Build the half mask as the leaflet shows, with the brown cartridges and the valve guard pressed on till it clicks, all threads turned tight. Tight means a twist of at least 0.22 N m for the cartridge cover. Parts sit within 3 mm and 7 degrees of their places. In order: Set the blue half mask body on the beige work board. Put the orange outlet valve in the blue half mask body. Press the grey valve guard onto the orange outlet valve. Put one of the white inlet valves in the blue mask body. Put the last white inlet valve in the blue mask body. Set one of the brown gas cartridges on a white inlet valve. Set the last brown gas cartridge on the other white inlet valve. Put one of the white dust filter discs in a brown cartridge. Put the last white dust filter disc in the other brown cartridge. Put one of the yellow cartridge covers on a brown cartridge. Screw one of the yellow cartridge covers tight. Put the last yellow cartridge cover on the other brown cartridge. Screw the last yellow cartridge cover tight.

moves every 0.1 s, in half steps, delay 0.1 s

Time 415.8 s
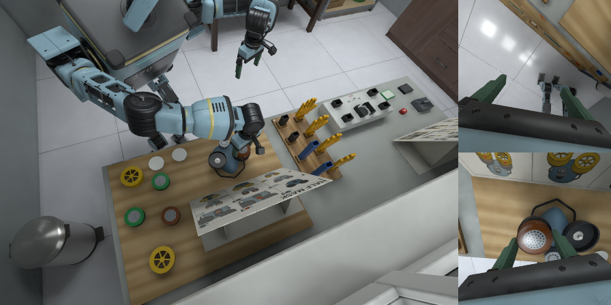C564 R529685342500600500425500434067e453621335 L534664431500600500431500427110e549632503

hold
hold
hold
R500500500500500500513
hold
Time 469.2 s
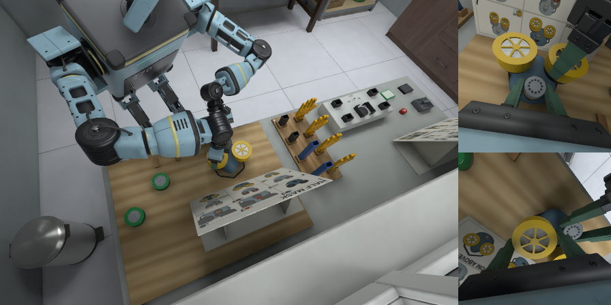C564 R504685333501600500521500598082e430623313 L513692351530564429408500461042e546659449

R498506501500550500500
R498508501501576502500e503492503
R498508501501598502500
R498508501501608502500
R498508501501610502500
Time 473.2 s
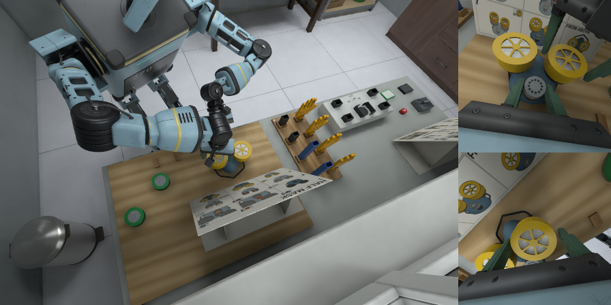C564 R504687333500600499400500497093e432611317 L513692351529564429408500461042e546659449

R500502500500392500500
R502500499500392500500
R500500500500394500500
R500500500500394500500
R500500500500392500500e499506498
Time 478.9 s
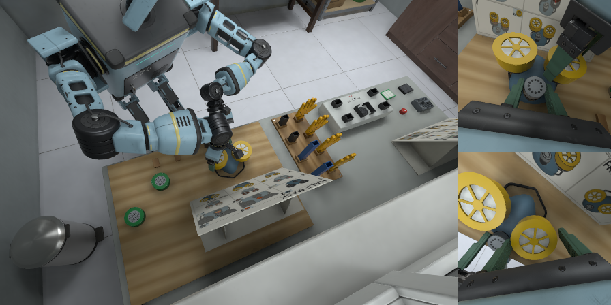C564 R504687333500600500476500403093e431616314 L513692351529564429408500461042e546658450

R500500500500390500500
R500498500500392500500
R500500500500392500500e500504500
R500500500500392500500
R500502500500390500500
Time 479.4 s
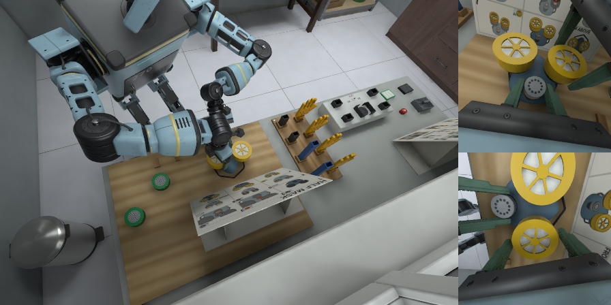C564 R504687333501600500571500429093e431619314 L513692351529564429408500461042e546659449

R500502500500392500500
R500500500500398500500
R500500500498410501500
R501500502500434500500
R501500502500470500500
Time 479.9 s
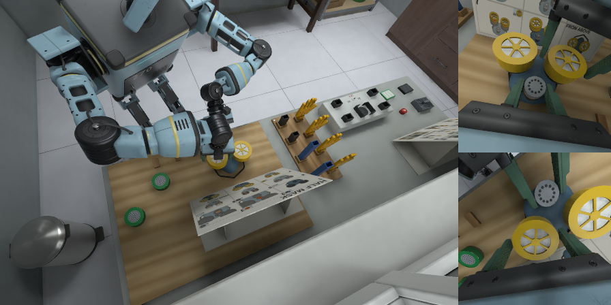C564 R504687333501600499598500519093e431622313 L513692351529564429408500461042e546659449

hold
hold
R500500500500500500460
R500500500500500500460
R500500500500500500460
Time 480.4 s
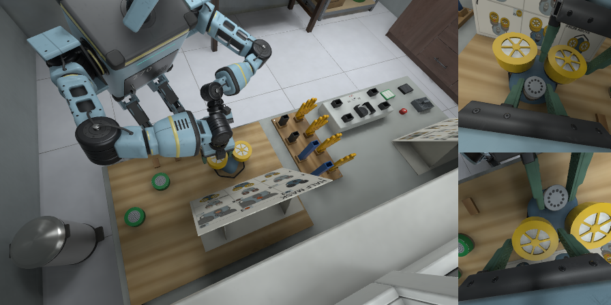C564 R504687333501600500595499532083e431622313 L513692351529564429408500461042e546659449

R500500500500500500490
R500500500500504500490
R500500500500522500490
R500500500500544500500e503490503
R499500498500572500500
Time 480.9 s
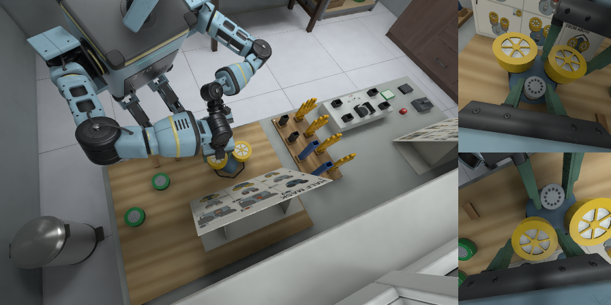C564 R504687333501600500598499521081e431622313 L513692351529564429408500462042e546659449

R499500498500594500500
R499500498500606500500
R499500498500610500500e501490502
R499500498500608500500
R497500499500608500500
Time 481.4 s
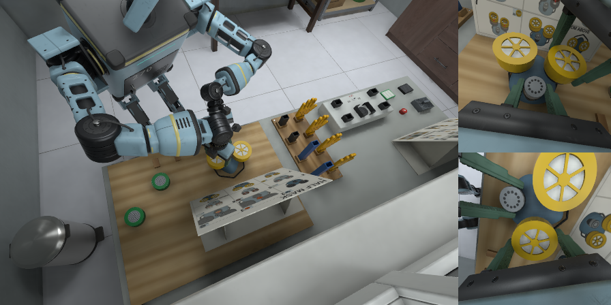C564 R504688333500600499576499435081e431619314 L513692351529564429408500462042e546659449

R497500499500608500500e499488503
R497500499500608500500
R498500501500608500500
R498500501500608500500e502482506
R498500501500608500500
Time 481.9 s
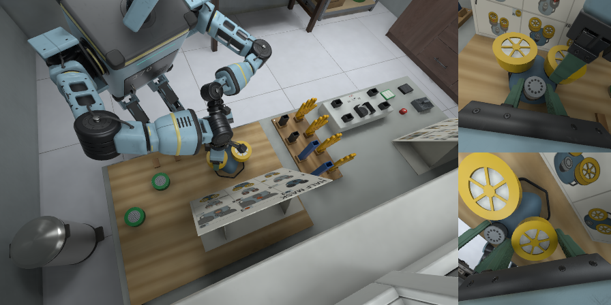C564 R504688333500600500483500401081e432617314 L513692351529564429407500462042e546659449

R498500501500608500500
R500500500500608500500
R500500500499608498500
R500500500499608498500
R498500501500610500500e503482507
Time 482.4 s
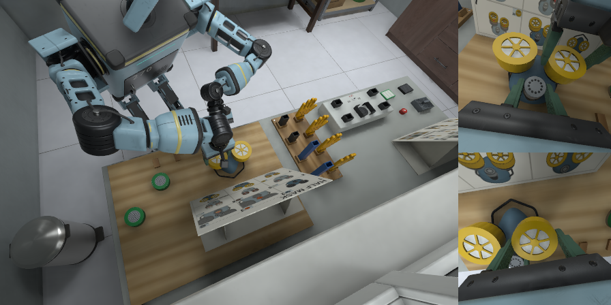C564 R504688333500600500407500463081e432613316 L513692351529564429408500462042e546659449

R500500500500608500500
R500500500499604498500
R500500500499584498500
R500500500500556500500
R500500500500528500500
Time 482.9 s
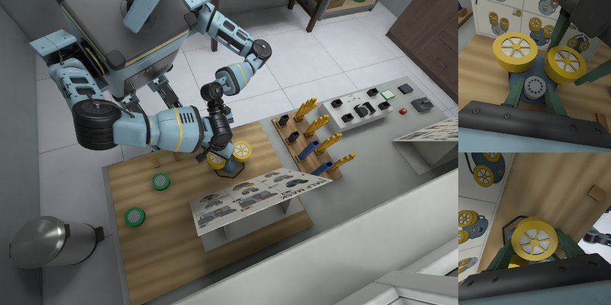C564 R504688333500600500413500549081e433609318 L513692351529564429408500462042e546659449

R501500497499512498500
R501500497
hold
R501500497500504500515 L498500501500498500518
hold
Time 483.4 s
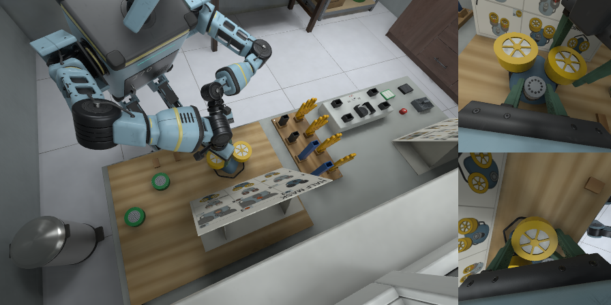C564 R504688333500600500417500556081e433609318 L514692351529564429408500462042e546659450

R500500500
hold
R500498500 L501498502
R500488500 L497490510
R500472500 L493480520
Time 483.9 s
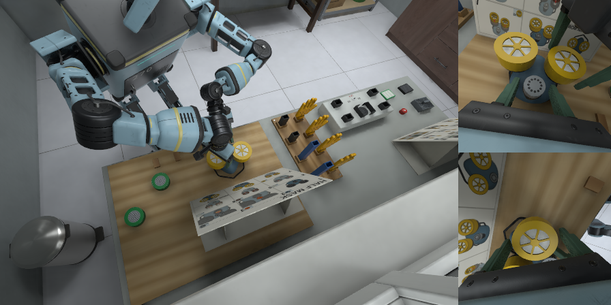C564 R504687333500600500418500557096e433609318 L513692352530564429408500461060e546659449

R499448498 L486462536
R497428497 L480446549e512470515
R493420492 L482432546e515460511
R489424487 L486428536e512460504
R489446489500500500500 L492446523e508470499
